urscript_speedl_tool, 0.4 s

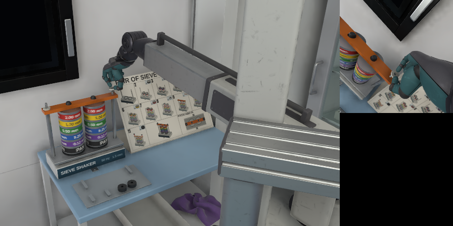R -199 545 1277, 0 100 0, -71 0 70, 0, tips 17 32 105, 18 62 105, 7 32 73, -8 29 66, -17 31 58. Base. Camera 814, 1 45 89, 100 -2 0

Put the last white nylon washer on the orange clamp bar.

speedl(in_tool([0.001, 0.001, 0.025, 0.00, 0.00, 0.00]), a=5)
rq_move(255)
set_thumb([0.002, -0.002, 0.001])
set_index([0.000, -0.003, -0.002])
set_middle([0.000, 0.000, 0.000])
set_ring([0.000, 0.000, 0.000])
set_little([0.000, 0.000, 0.000])
set_base([0.000, 0.000, 0.000])
